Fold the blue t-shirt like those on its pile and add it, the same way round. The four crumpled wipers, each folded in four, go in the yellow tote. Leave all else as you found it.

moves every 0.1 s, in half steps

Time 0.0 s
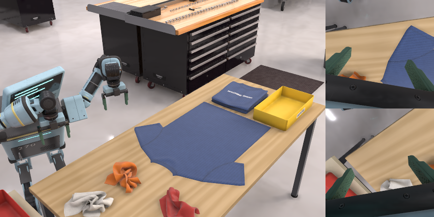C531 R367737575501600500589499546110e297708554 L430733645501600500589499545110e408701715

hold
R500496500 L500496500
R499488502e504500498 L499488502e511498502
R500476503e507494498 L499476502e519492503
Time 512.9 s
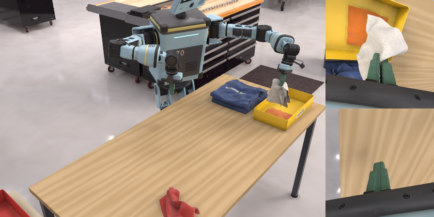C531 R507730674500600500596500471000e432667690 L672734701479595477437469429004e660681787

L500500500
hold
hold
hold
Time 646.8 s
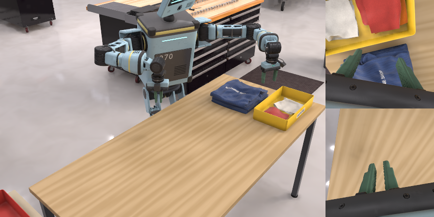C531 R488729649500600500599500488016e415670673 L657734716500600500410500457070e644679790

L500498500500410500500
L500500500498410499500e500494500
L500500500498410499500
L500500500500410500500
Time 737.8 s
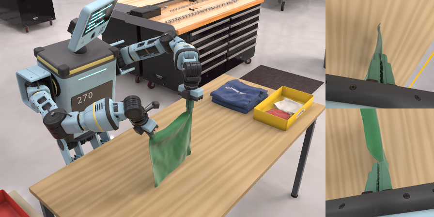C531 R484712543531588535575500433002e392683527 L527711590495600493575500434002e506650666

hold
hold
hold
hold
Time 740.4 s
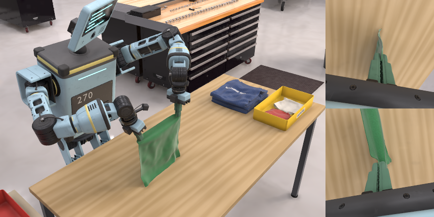C531 R469723555525593528574500433002e382686522 L512723604496600496575500433002e509649679

R465532525 L471532530
R468534525 L471534530
R468534525 L472534532
R466534526 L472534532
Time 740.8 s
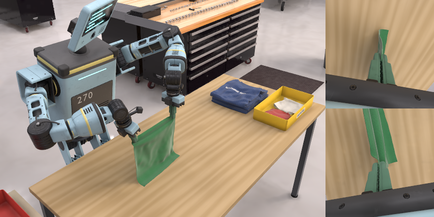C531 R462730561525593528574500433002e377690520 L506730610496600496575500433002e510650684

R465534525 L471532530
R466534523 L471534530
R466534523 L471534530e507518517
R468534525 L469534529e511530521
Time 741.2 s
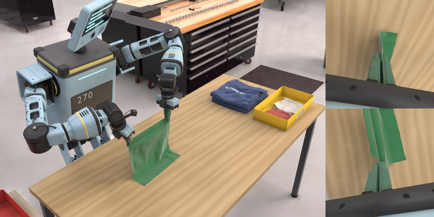C531 R455737567525593528574500433002e372694519 L499737616496600496575500433002e511652688

R466534526 L471534530e508524518
R466534526 L471536530
R468532525 L472534529e507522514
R466536523 L471536530e510534516
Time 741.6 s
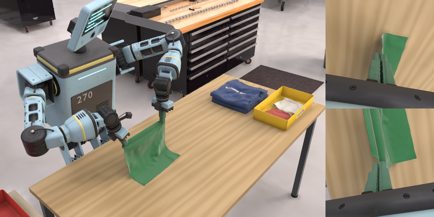C531 R449745573525593528575500433002e369698519 L492745622496600496575500434002e512657691

R466536523 L471534530e510532516
R468532525 L471534530e508532515
R466536526 L469536529502500501500e508540515
R469532523 L472532526e507540517
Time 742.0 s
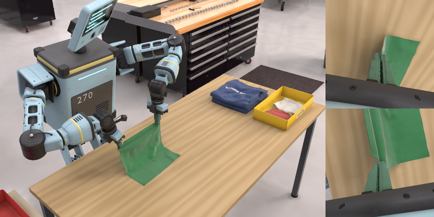C531 R442752579525593528575500433002e366702519 L485752628496600496575500433002e514665695

R473528519 L477528523e505536512
R481520513 L484520518e504526511
R489510506 L494510510e502514507
hold
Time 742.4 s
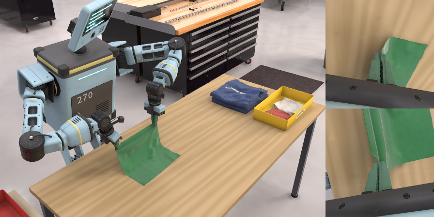C531 R439755582525593528575500433002e364704519 L482755631495600496575501434002e515670697

hold
hold
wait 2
R506504490500500503500 L508506497503500500500
R515510483502500507500 L516510490506502502500
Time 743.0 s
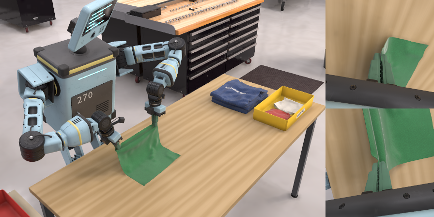C531 R440756581524593529575501433002e364705519 L483756631495600497575502433002e515671697

R524516476501500511500 L525516484509502505500
R529520470502498513500 L530520478513500506500
R532522467502498513500 L531524477513500506500
R533522465502500513500 L531524477512500508500
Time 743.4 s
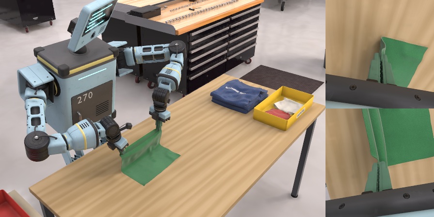C531 R446760576516594531575509434002e369705521 L488760626489599504574511433002e516673690

R532522467502500513500 L533522478510500506500
R532522467502500513500 L533522478512500508500
R532524467502500513500 L533524478512500508500
R532524467502500513500 L531524477512500508500
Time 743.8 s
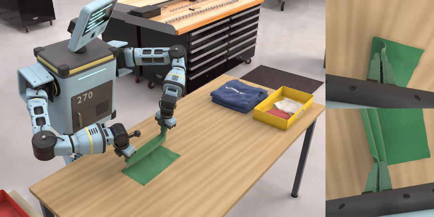C531 R453765569508594534574517435002e375707523 L494765621483598512573520435002e516676683

R532524467502498513500 L530524478510500506500
R532524467502498513500 L531526480510500506500
R531526468502500513500 L530528481512500508500
R528528468504500511500 L528528480512502508500
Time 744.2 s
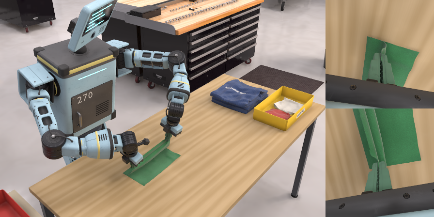C531 R459770563500593537572526436002e383708527 L500770616477595519571530436002e514681674

R526528470504500511500 L527528481510502506500
R525530471502498510500 L526528483510500506500
R524532473501498511500 L525530484510500506500
R522532474501500511500 L523532486510502506500
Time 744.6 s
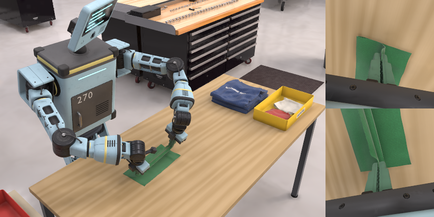C531 R465776558493591540571533437002e391711533 L505776612472593525569538438002e512688666

R516530479502500510500 L519534490510502506500
R509530484502498507500 L512532495509500505500
R505524488500498506500 L508526499505500504500
R502514491 L507520501503500503500
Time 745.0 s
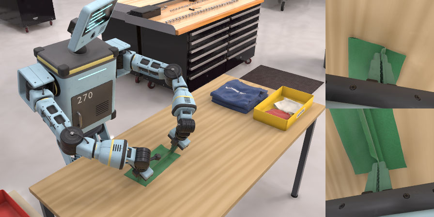C531 R467782556489590542569537438002e398713539 L507782610468590529567543440002e509694659

R500506494 L506512502503500500500
R497504495499500502500
hold
hold
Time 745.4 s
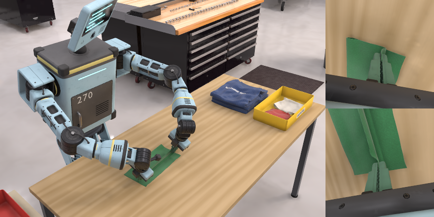C531 R467782556489590542569537438002e398713539 L507783610468590529567543440002e508695658

R498502493499500502516 L505502504501500498516
hold
R498500496 L502500501
hold
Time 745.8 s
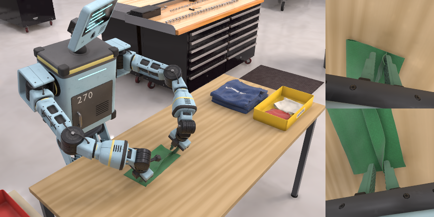C531 R467782555489590542569537438018e398713539 L507783611468590529567543440018e508695659

hold
hold
hold
hold
R504502501495500496500 L500502497494500495500
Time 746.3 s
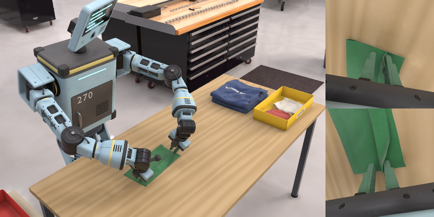C531 R467782555489590541569537438018e399713539 L507783610469590529568543440018e508695658

R509504502488498492500 L502504494488500489500
R511506496479498487500 L508504491482500481500
R514508491472498483500 L514508491477500475500e515470529
R516508485469498484500 L516508488476500473500
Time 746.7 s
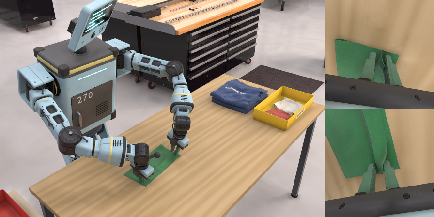C531 R469784554497597525573519434018e396711537 L509784608483597516573523435018e511691663

R520510480469498486500 L519506482476500473500
R525508477474498490500 L525504477479500479500
R531504477478498491500 L528504474483502483500
R532502472486500495500 L532502472489500488500
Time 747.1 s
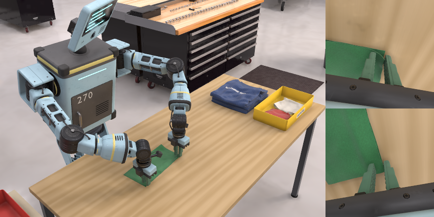C531 R475785549504600507575502433018e398709537 L514786604498600502574502433018e512688666

R532500472491500498500 L531500471
R531496474 L529496473498500499500
R528488477497500500500 L527488476
R519466485499500502500 L519464485
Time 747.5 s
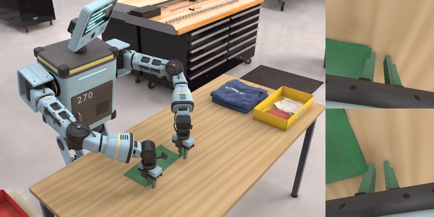C531 R481783543504600504574500433018e404708542 L521783598499600500574501433018e511690663

R508446494 L508444494
R500440497500498500500 L501436498498506499500
R494444498499496502500 L498442499500514500500
R486450495499494502500 L497448495500526500500
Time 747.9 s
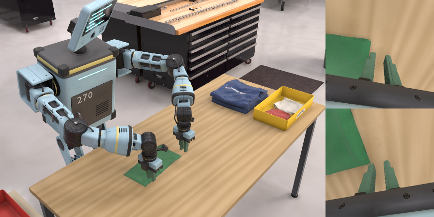C531 R481771543503600504576500435018e404702539 L521771597500600500569500428018e512683665

R476454494499492502500 L489452491500534500500
R463454491497490503500 L484452488500538500500
R453448490497490503500 L480448483500538500500
R444446488499490502500 L479446481503538500500
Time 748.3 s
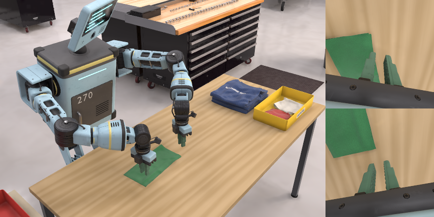C531 R472760541502600502580500440018e397696532 L518760594500600500547500412018e512677665

R441448488499490502500e448464457 L475448480503538500500
R440450487497490503500 L473450479500538500500e492470488
R441452488497490503500 L475454480500538500500
R447456488499490502500 L476458482500538500500
